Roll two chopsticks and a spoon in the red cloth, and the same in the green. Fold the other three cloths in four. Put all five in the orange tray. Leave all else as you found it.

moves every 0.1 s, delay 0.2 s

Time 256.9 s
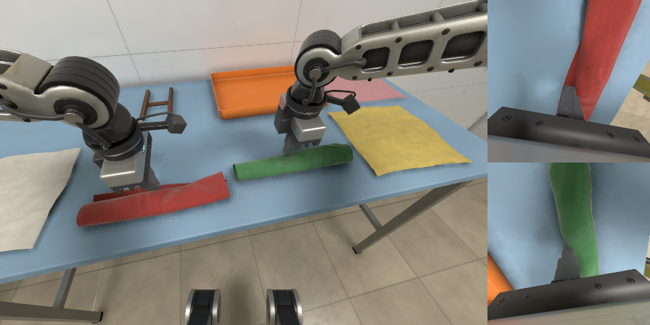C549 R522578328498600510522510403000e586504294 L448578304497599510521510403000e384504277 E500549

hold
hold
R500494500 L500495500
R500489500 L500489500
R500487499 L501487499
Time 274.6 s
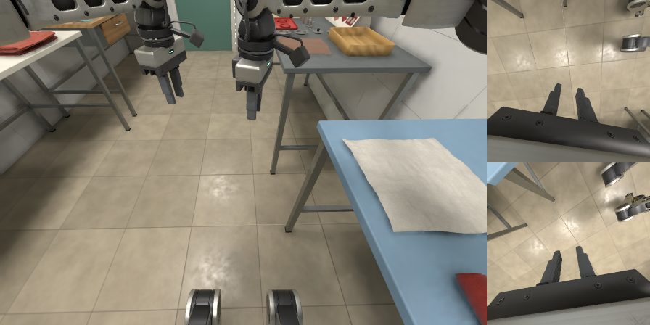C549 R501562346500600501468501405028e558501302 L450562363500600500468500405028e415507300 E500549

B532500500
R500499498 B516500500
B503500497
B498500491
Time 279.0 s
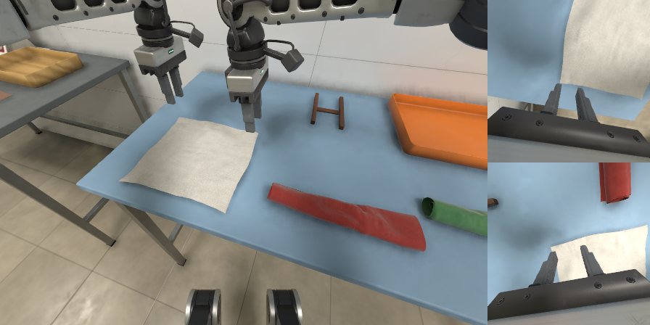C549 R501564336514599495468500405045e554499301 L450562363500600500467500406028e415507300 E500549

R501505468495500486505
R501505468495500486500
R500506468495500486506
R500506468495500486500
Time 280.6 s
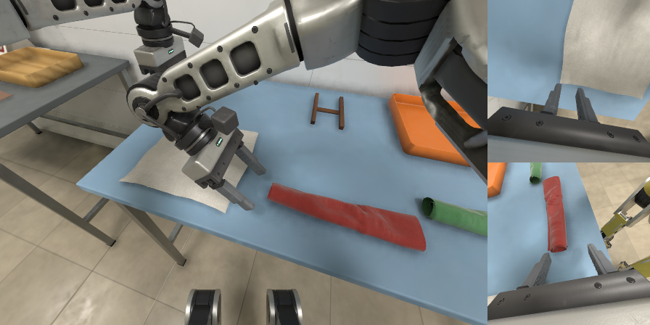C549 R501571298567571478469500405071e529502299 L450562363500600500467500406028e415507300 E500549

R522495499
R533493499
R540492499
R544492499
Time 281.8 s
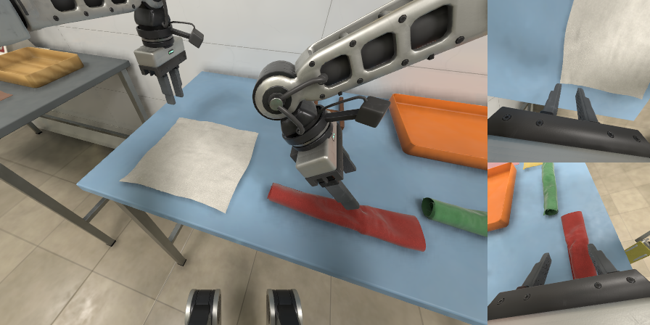C549 R546566295567571478469500405071e568491296 L450563363500600500467500406028e415507300 E500549

R544504493
R544505492
R542506492
R534506494
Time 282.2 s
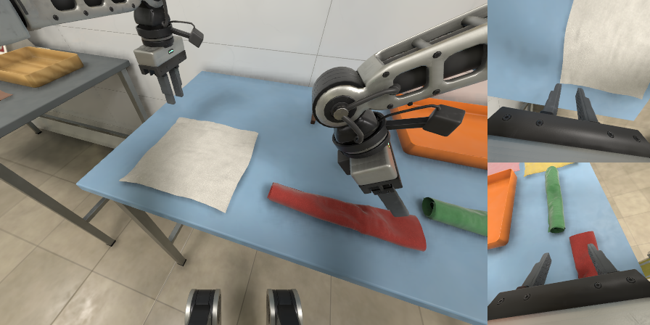C549 R565568293567571478469500405071e585491288 L450562363500600500467500406028e415507300 E500549

R523505496
R511502498
R503500499
hold
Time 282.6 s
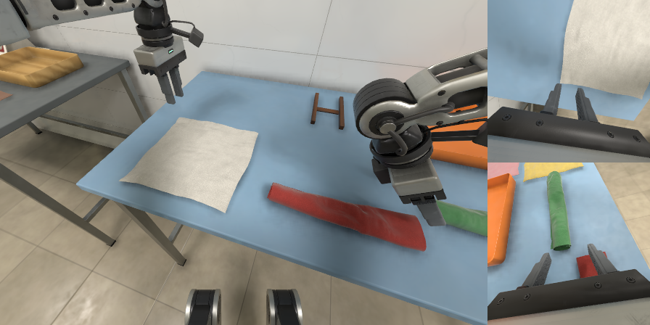C549 R578570290567571478469500405071e598494280 L450562363500600500467500406028e415507300 E500549

R500500500
R499500501500500500497
R491497507501500503500
R481493515502500506497
R472490523503501509500e486491507
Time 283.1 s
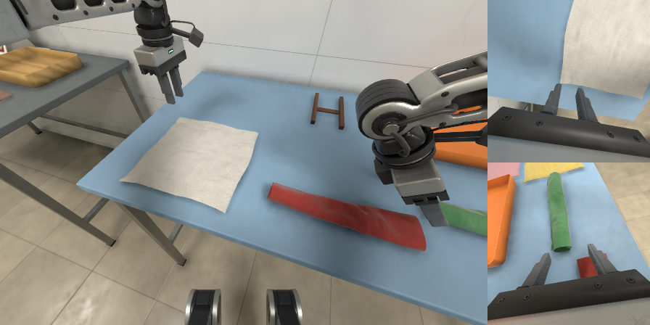C549 R578570290567571478469500405067e598494279 L450562363500600500467500406028e415507300 E500549

R465489528503500511497
R462489530504500512500
R462491529504500512497
R462493529504500512500
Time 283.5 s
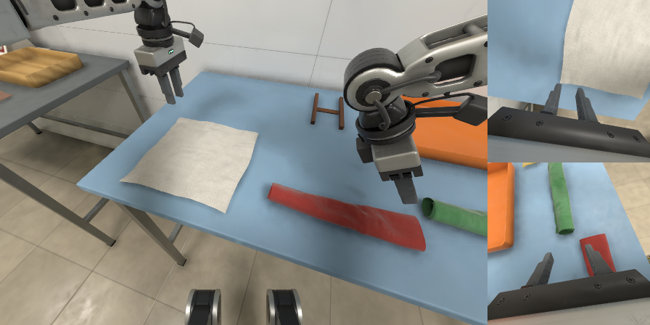C549 R565566301556581481468500405061e592491283 L450563363500600500467500406028e415507300 E500549

R462494528504500512497
R463496528504500512500
R463498527504500512497
R462500528504500511500e480502512 L500501500
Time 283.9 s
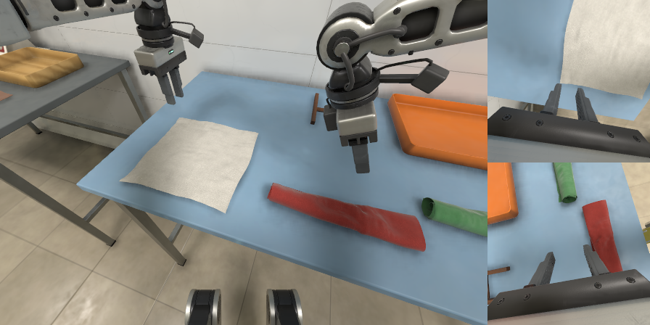C549 R548563313541590486468500405055e585491288 L450563363500600500467500406028e415507300 E500549

R461502528504500509497 L499502500500500500503
R459504529503500509500 L499504500
R457506530503500509497 L499506500
R457508531503500509500 L499508501
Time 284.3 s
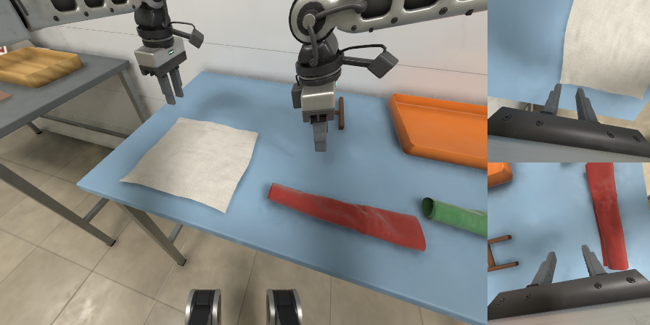C549 R534563324528595490468500405049e578492293 L450563363500600500467500406031e415507300 E500549

R458509530503500508497 L499509501500499500500
R461511527504500508500 L499510501
R464512524504499508497 L500511500
R471512520503499509500 L500511500
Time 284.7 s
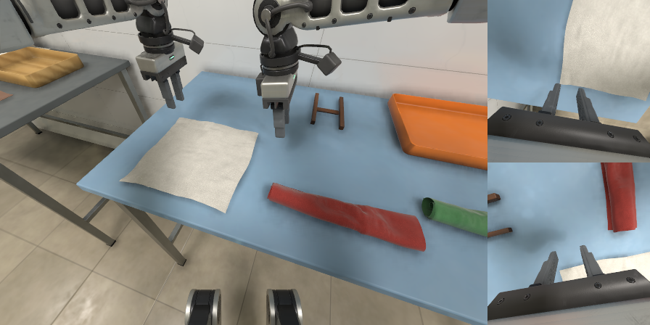C549 R513566338515599494468499405043e562500301 L450567363499600500468500405031e415509300 E500549

R477512516503500509497 L499512500
R485512510503501506500 L499512500
R490513505502500504497 L500513500
R495514502 L500514500
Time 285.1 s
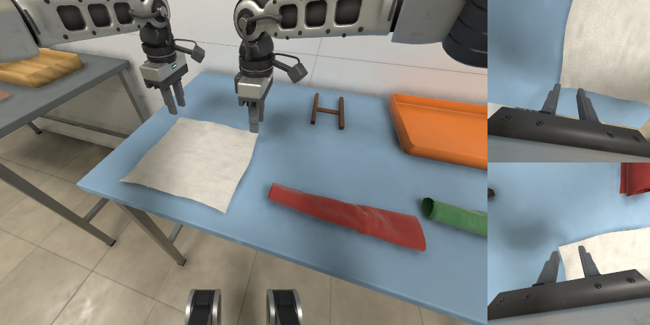C549 R502571345504600498468499405037e557505303 L449571363500600500468500405031e414511300 E500549

R497515501 L500515500
R498513501e497502500 L500513500
R499509501e498501500 L500509500
R500504500 L500504500
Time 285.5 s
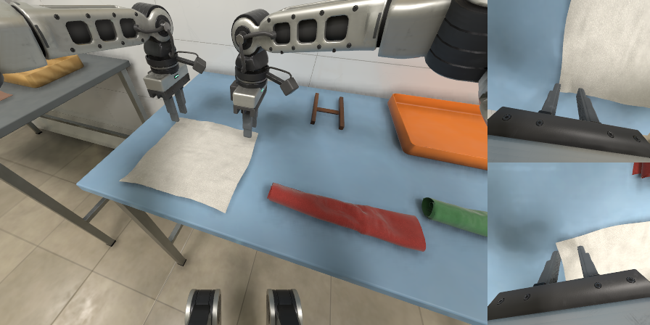C549 R499578347500600500468500405034e555508304 L449578363500600500468500405031e414514301 E500549

R500502499500500500497
hold
L500500500
hold
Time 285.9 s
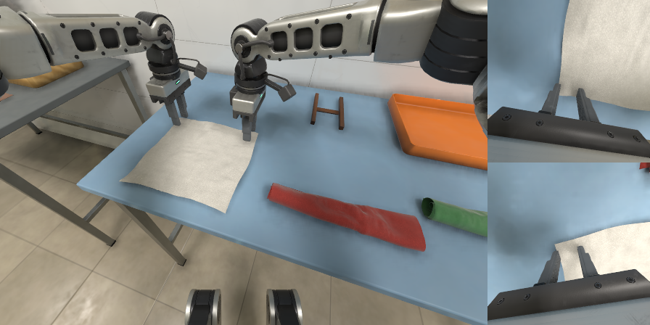C549 R499579347500600500468500405031e555509304 L449579363500600500468500405031e414515301 E500549

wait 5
R500501500 L500501500
R500502500 L500503500
R501504500 L500505500
R500505500 L500505500
R500505500 L500504500
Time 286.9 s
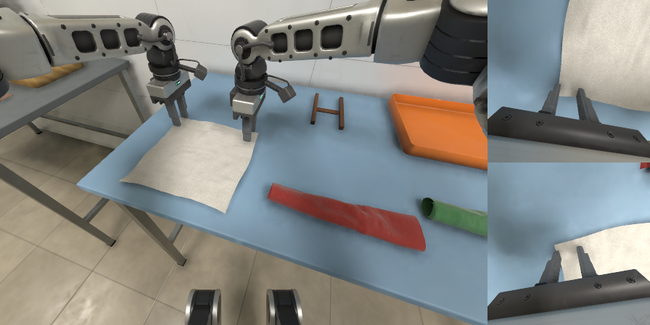C549 R499580347500600500468500405031e555509304 L449580363500600500468500405031e414515301 E500549

R500503500 L500503500
hold
hold
hold
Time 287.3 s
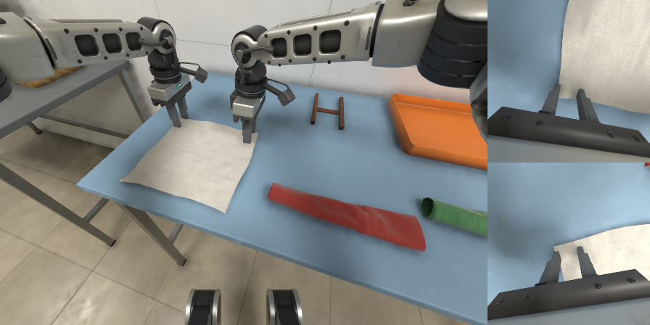C549 R499582347500600500468500405031e555510304 L449582363500600500468500405031e414516301 E500549

R500501500 L500501500
R500502500 L500502500
L500502500
R500502500 L500502500
L500503500
R500503500
L500504500
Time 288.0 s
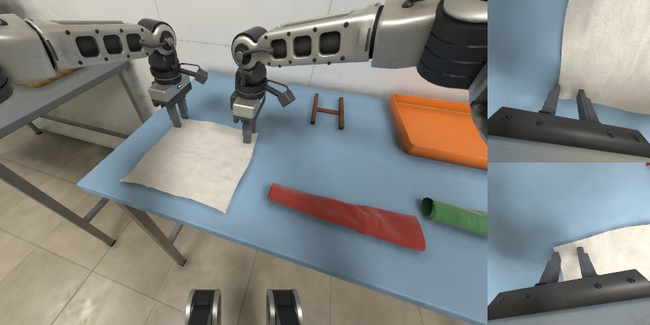C549 R499582347500600500468500405031e555510305 L449582363500600500468500405031e414517302 E500549

R500504500
hold
hold
R500504500500500500495 L500504500500500500495
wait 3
R500504500500500500495 L500504500499500500495
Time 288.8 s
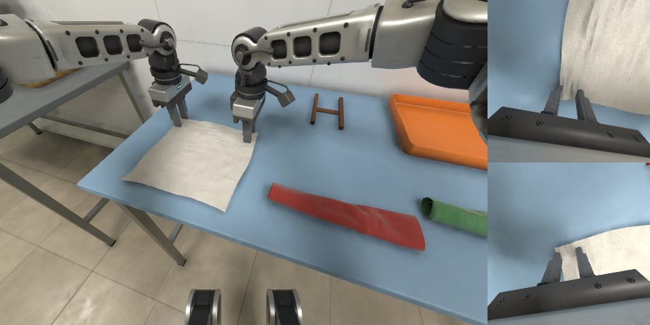C549 R499582347500600500468500405027e555510305 L449582363500600500468500405027e414517302 E500549

hold
R500503500
L500504500500500500500
R500504500500500500496 L500504500500500500495
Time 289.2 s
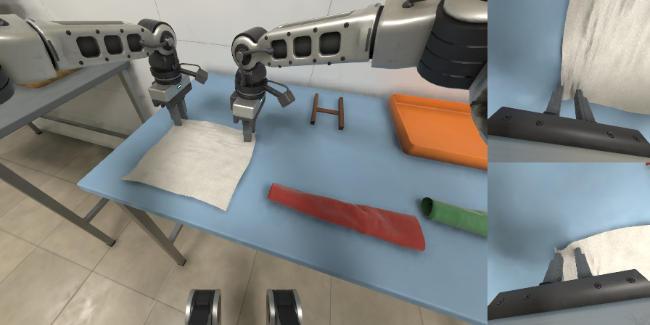C549 R499582347500600500468500405022e555510305 L449582363500600500468500405022e414517302 E500549

hold
hold
hold
R501503500500500500495 L500504500500500500495
hold
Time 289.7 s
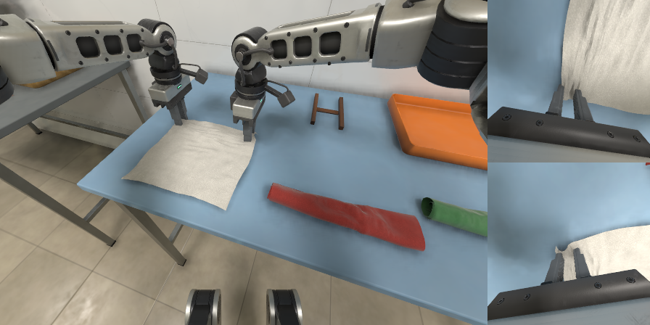C549 R499582347500600500468500405019e555510305 L450582363500600500468500405018e414517302 E500549

R501504501
hold
R500504500499500500495 L499504500499500500495
hold
R501504500500500499497 L500505500
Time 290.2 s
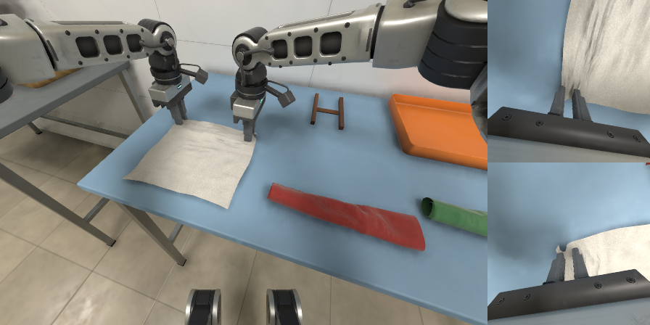C549 R499582347499600500468500405013e555510305 L450582363500600500468500405009e414517302 E500549

L500505500500500500500
R501503500500500500496 L499504500500500500497
hold
R500504500500500500504
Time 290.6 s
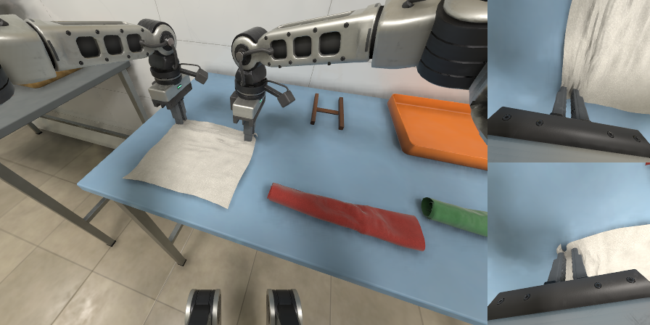C549 R499582347500600500468500405012e555510305 L450582363500600500468500405009e414517302 E500549

hold
L499505500500500500497
hold
hold
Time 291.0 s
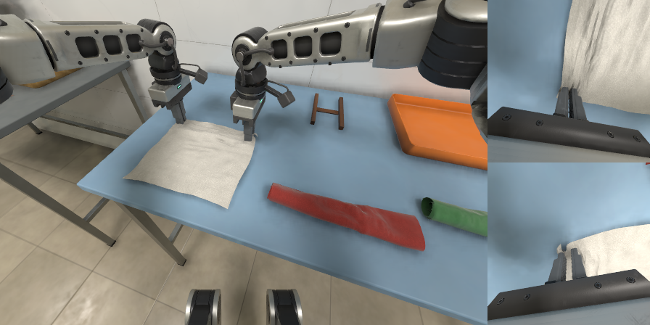C549 R499582347499600501468500405011e555510305 L449582363500600501468501405000e414517301 E500549

L500504500
hold
R501503500
L499505500
hold
L499504500
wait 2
R501502501 L499503500
R500501501499500499509 L499501500
R500498500499500499490 L499499500
R500496500500499500508 L499497500500500500511
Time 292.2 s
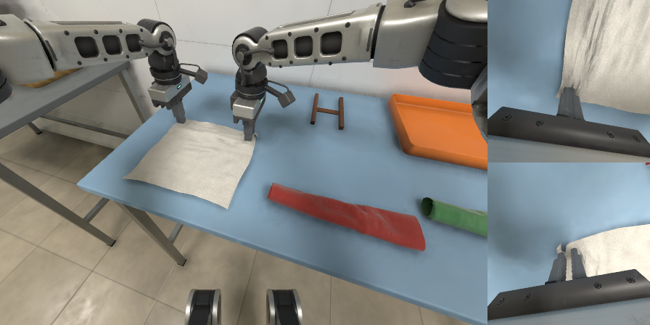C549 R499582347499600500468500405011e555510305 L450582363500600500468500405000e413516301 E500549

R501495501 L499495501
R501497501500500500522 L500495501499500500520
R500496501 L500495501
R500495502500500500511 L501495502500500500515
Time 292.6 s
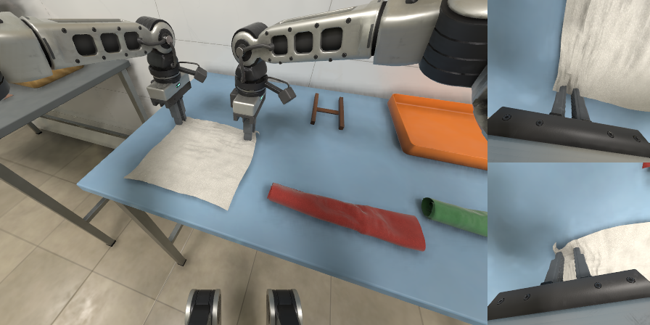C549 R499581347500600500469500405030e555509304 L449581363500600500468500405023e414516301 E500549

R500495502 L501495503
R500496502499500499505 L501496503500499500506
R501497502 L501497502
L501499501
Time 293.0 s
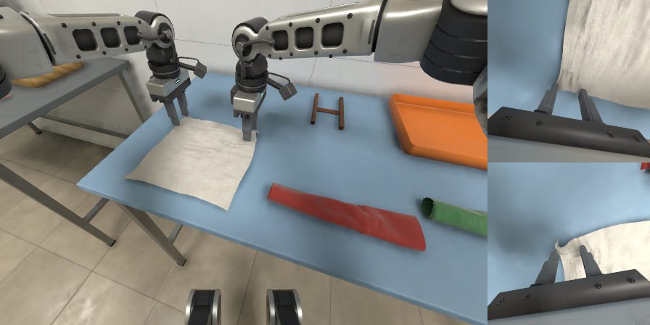C549 R499579347500600500468500405041e555509304 L449579364500600500468500405039e414515301 E500549

hold
hold
L500500500
hold
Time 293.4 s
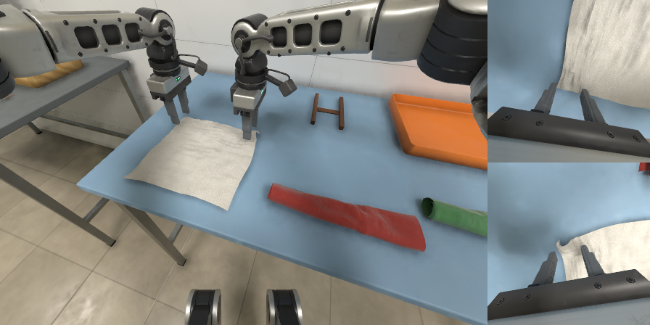C549 R500578348501600499468499405046e554509304 L450578364500600500469500405046e415515302 E500549

hold
R501501500 L501501501
R502503500 L503503501499500500500
R503505499 L504505501
R503506499499500501500 L504507500
R502507499 L503507500
R500507500 L501507500499500501500
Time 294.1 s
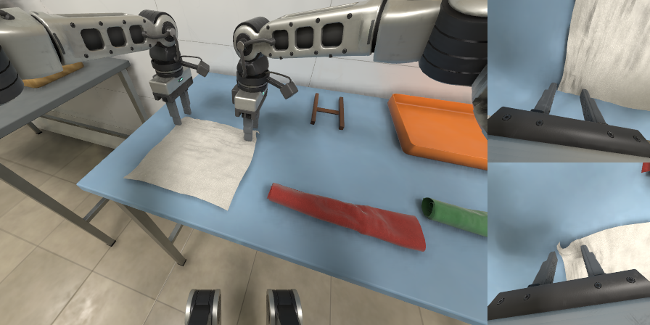C549 R501580348500600499468499405046e556510304 L451580365500600499469499405046e417516302 E500549

R500506500 L500506501
R500504500 L500505500500500500500
R500503500
hold
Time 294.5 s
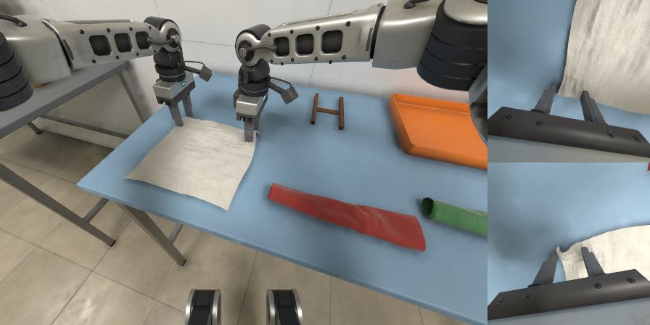C549 R501582348500600498468498405046e556511305 L451582365499600498469498405046e418517303 E500549

hold
hold
hold
L500502500
R500502500
L500503500
R500503500
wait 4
R500502500
hold
hold
R500502500500500500496 L500503500500500500496
R499503499 L499503499
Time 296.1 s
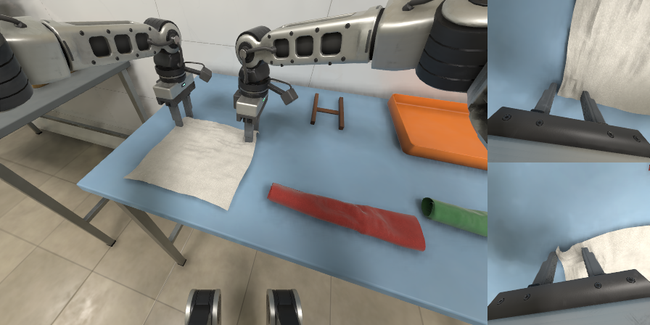C549 R501582348500600498468498405046e556511305 L451582365499600498469498405045e418518303 E500549

R499503498500500500491 L499503498500500500495
R499502497 L499502498
R499502498500500499496 L499503498500500500496
R499503497 L499503497
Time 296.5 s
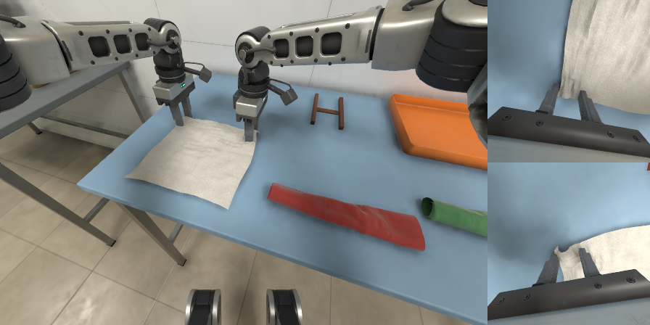C549 R501582347500600498468498405037e556511305 L451582365499600498469498405036e418518303 E500549

R499503497500500500495 L499502497500500500496
L498502498
R500503498500500500496 L498503498500500500495
R499503497
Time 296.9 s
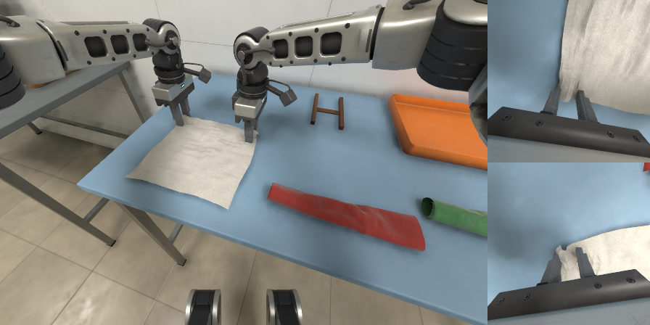C549 R500582346500600498468498405028e556511305 L451582363499600498469498405028e416517302 E500549

L499503499
L499503499
R500503499
hold
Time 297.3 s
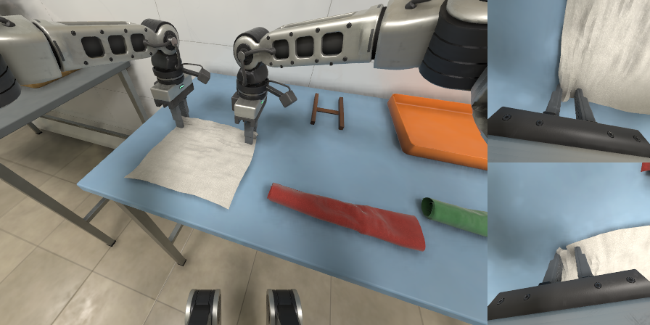C549 R500582346500600498468498405023e556511305 L451582363499600498469498405023e415517302 E500549

hold
R500503499500499500496 L499503500500500500496
L499503499
R500503498500500500494 L499503498500500500494
R500502498 L499503498
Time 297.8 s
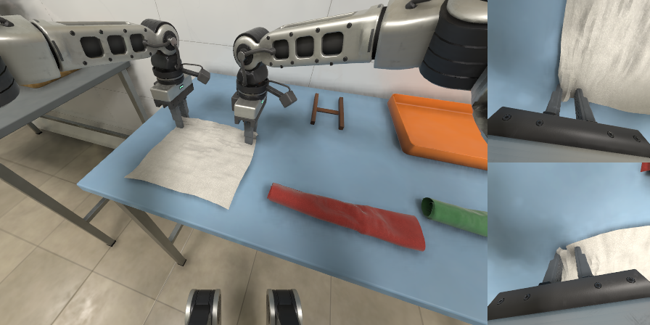C549 R500582345500600498469498405022e556511305 L451582362499600498469498405023e415517302 E500549

R500502498500500499495 L499503498
R499502498 L499503499500500500494
R499503498500500500497 L499503498
R500502497 L499503498500500500497
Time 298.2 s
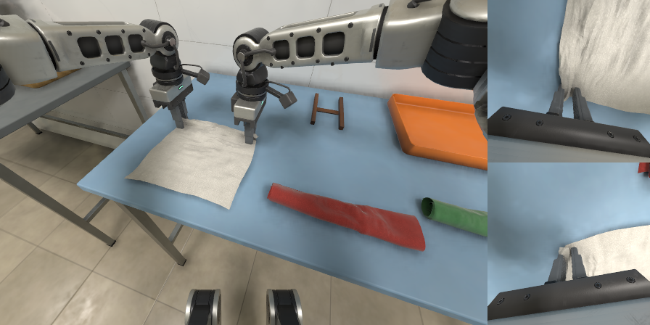C549 R500582344500600498469499405011e556510305 L450582361499600498469498405011e414517302 E500549

R500502497500500500497 L498503498
R499502498 L498503498500500500497
R499502498499500500497 L498503498
L499503498500500500497
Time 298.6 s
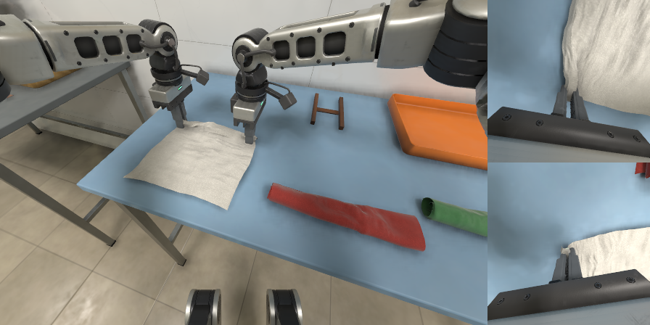C549 R499582343500600499468499405002e557510304 L450582361499600498469498405008e413516301 E500549

hold
R500502499500500500504
L499503499499500500504
R501501500
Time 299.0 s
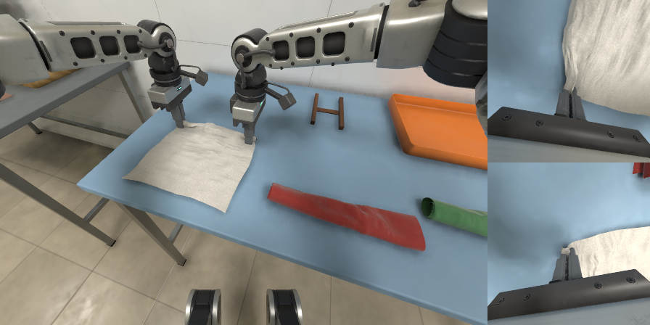C549 R499582343500600498468498405002e557510304 L450582360500600499469499405002e412516301 E500549

hold
hold
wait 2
R500497500502500499500 L500498499502500500500
R499492499504500498500 L499493499504501499500
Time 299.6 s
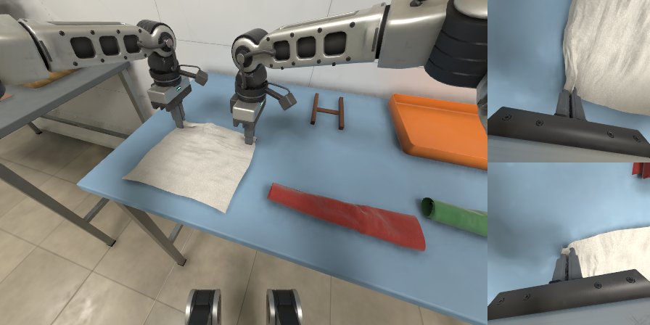C549 R499582343500600498468498405002e557510304 L450582360500600498469498405002e412516301 E500549

R498485497507500498500 L499486498506501498500
R498482496508500498500 L499482497508500497500
R498481495508500497500 L498481495508500497500
R497482493508500497500 L497482493508500497500
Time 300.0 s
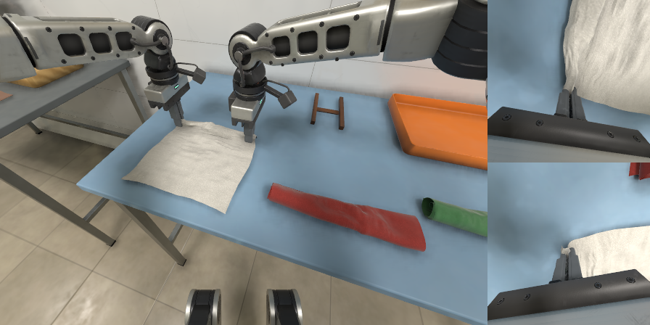C549 R499579342502600504468504405002e557506303 L450579359501600503468503405002e408514299 E500549

R497483491508500497500 L496483491508500498500
R497484489508500498500 L496484490508500498500
R496485488507500498500 L496485489507500497500
R495487488507500497500 L495487487507500497500
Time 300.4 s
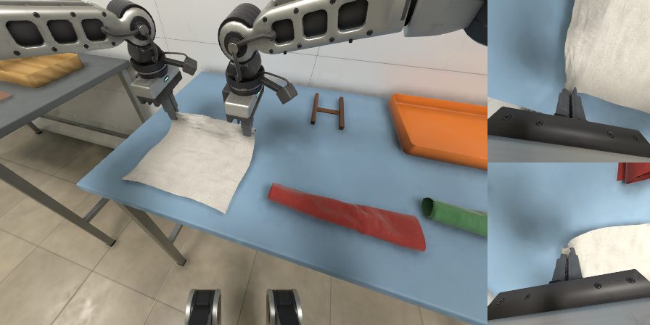C549 R498571339506599516469517407002e558498301 L449572357505599516468516407002e399510293 E500549

R495488486507500497500 L494488486508500497500
R495489484508500497500 L494489485508500498500
R494491483508500497500 L494491484507500498500
R494494483507500497500 L493494483507500497500
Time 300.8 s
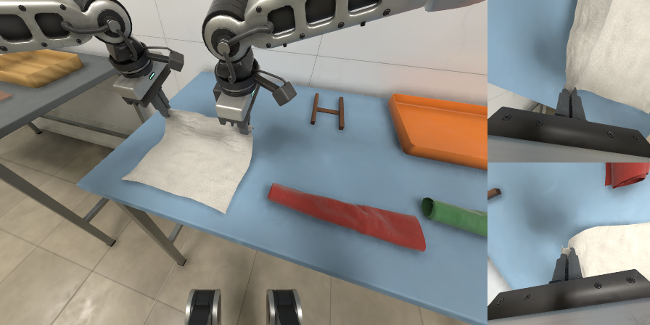C549 R496565334510596527470528409002e556491298 L446566351509596527469529409002e390508285 E500549

R494497483507500498500 L492497483507500497500
R493499482507500498500 L493499483507500498500
R493500481508500497500 L493501482507500498500
R493500481508500497500e482488490 L493501482507500497500
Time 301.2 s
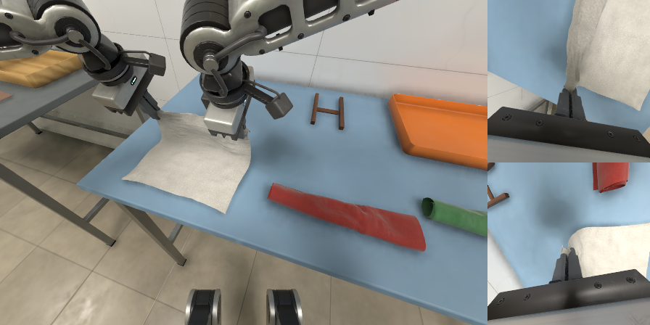C549 R493562326513592538471540413002e553486295 L443563344513592538471540413002e382509276 E500549

R493500482507500498500e481488490 L493501482508500497500e484507474
R494501482507500498500e481491491 L493501482508500498500
R494504482507500497500 L493504483507500498500
R494507483508500497500 L493507483507500497500
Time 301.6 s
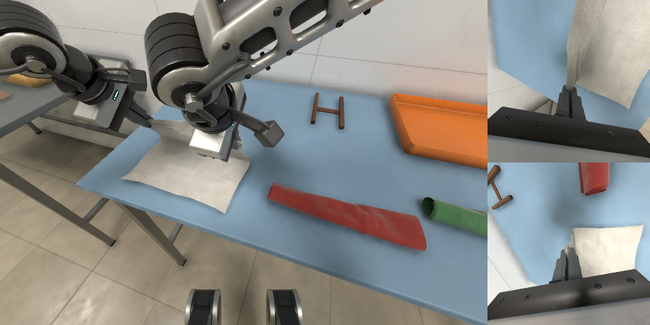C549 R490562318517586548473551418002e545481291 L440563336516586548472550418002e374512266 E500549

R494510484508500497500 L493510484507500497500
R495511484507500498500 L494512485507500498500
R495513486505500498500 L495513487506500498500
R496514488504500499500 L495513488504500499500
